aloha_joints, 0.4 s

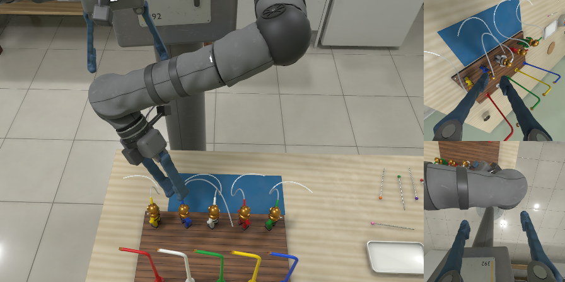R joints 114 34 -76 123 -102 126 -136, 327 -94 1182, 0 0 -100, 13 -99 0, 124. L joints 100 -5 -112 96 -140 117 18, 488 -27 935, 38 40 -83, 56 61 55, 28. Camera 898 18 1646, -60 5 -80, 9 100 0
[1.746, -0.082, -1.947, 1.671, -2.442, 2.034, 0.319, 0.23, 1.985, 0.587, -1.319, 2.153, -1.779, 2.191, -2.379, 1.00]

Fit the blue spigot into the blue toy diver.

[1.813, -0.045, -1.776, 1.582, -2.270, 2.114, 0.295, 0.23, 1.985, 0.587, -1.319, 2.153, -1.778, 2.191, -2.379, 1.00]
